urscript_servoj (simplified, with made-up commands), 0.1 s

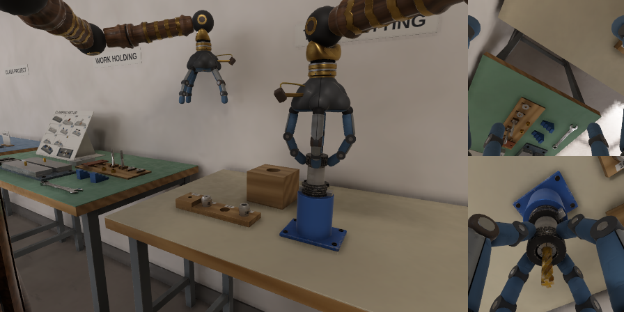R joints 57 82 -99 126 79 -87 46, 538 -215 196, 0 0 -100, 91 41 0, 43, tips 0 -31 178, 32 0 179, 0 31 178, -31 -1 178. L joints 59 86 -81 104 88 -100 135, 671 344 329, 0 0 -100, 0 -100 0, 195, tips 0 110 179, 110 0 179, 0 -110 179, -110 0 179. Torso joints 394. Camera -45 -514 336, 70 68 -21, 70 -72 -1
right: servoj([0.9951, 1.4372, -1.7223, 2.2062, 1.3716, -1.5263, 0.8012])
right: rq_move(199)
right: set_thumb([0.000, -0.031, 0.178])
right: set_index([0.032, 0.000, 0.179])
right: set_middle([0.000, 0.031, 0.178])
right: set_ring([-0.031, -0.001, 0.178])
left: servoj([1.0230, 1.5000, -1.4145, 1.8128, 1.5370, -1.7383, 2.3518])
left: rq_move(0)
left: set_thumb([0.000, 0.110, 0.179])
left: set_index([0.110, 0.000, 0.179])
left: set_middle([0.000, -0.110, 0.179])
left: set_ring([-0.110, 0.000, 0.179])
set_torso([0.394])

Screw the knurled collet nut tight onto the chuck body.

right: servoj([0.9972, 1.4057, -1.7020, 2.2064, 1.3586, -1.5610, 1.2239])
right: rq_move(219)
right: set_thumb([0.000, -0.010, 0.167])
right: set_index([-0.001, 0.002, 0.160])
right: set_middle([0.000, -0.001, 0.160])
right: set_ring([0.001, -0.001, 0.160])
